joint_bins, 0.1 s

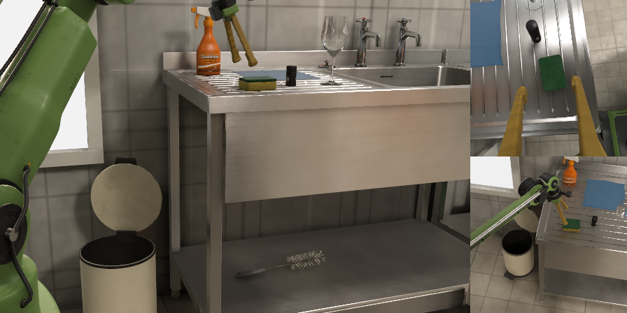R joints -54 47 86 -18 75 51, 691 758 977, 37 4 -93, 10 -100 0, 96. Torso joints 24. Camera 167 -728 1132, 31 91 -27, 95 -32 2

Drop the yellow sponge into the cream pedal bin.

130 130 132 128 128 127 254 128
